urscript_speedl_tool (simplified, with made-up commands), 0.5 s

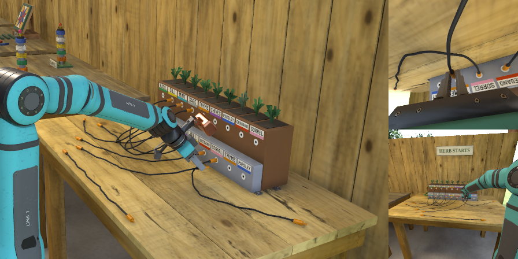R 53 665 1556, 61 76 23, -36 1 93, 12. Base. Camera 1547, 2 32 95, 100 -5 0

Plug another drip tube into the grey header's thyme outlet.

speedl(in_tool([-0.058, -0.013, 0.078, -0.19, -0.01, -0.20]), a=5)
rq_move(255)
set_base([0.000, 0.000, 0.000])
